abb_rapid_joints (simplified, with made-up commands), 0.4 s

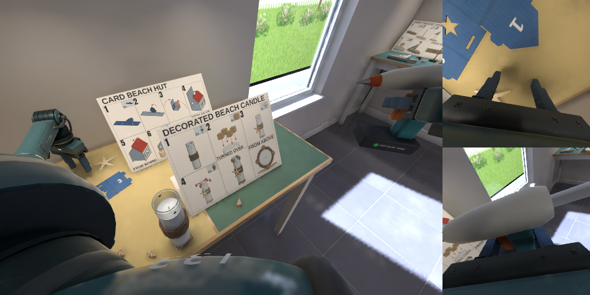R joints 62 43 -40 125 38 -82 -136, 538 -154 392, 87 24 -43, 26 -97 0, 55. L joints 11 58 24 45 -140 95 143, 266 727 37, -9 -2 -100, -21 98 0, 62. Torso joints 473. Base. Camera 104 36 566, 65 32 -69, 44 -90 0
T_ROB_R: MoveAbsJ [61.6,42.9,-40.2,125.1,38.4,-81.6,-136.1], v10, fine, tool0;
T_ROB_R: g_MoveTo 55.1;
T_ROB_L: MoveAbsJ [11.1,58.3,23.9,45.2,-139.9,94.6,143.5], v10, fine, tool0;
T_ROB_L: g_MoveTo 61.6;
Set_torso [472.9];
Set_base [0.0,0.0,0.0];

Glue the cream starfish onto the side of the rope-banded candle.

T_ROB_R: MoveAbsJ [61.7,42.9,-40.2,125.1,38.5,-81.8,-136.1], v10, fine, tool0;
T_ROB_R: g_MoveTo 52.6;
T_ROB_L: MoveAbsJ [9.9,59.0,18.1,49.5,-135.8,92.9,121.4], v60, fine, tool0;
Set_base [-0.1,-0.2,0.0];
